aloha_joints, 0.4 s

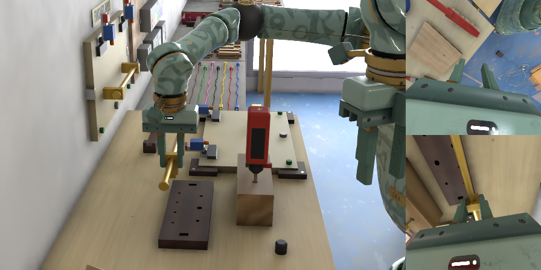R joints 107 27 -105 74 -110 96 -54, 595 -173 79, 0 0 -100, 94 -35 0, 25. L joints 139 63 -105 106 -117 132 -91, 439 341 278, 0 0 -100, -100 -9 1, 38. Torso joints 270. Base. Camera 830 905 593, -25 -89 -38, -96 27 0
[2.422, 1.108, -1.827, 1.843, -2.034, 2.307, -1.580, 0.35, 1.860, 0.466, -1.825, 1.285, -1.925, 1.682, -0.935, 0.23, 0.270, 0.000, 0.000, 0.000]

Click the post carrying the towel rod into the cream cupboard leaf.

[2.420, 1.107, -1.827, 1.842, -2.033, 2.306, -1.580, 0.35, 1.860, 0.465, -1.826, 1.282, -1.924, 1.683, -0.937, 0.16, 0.270, -0.006, 0.002, -0.018]
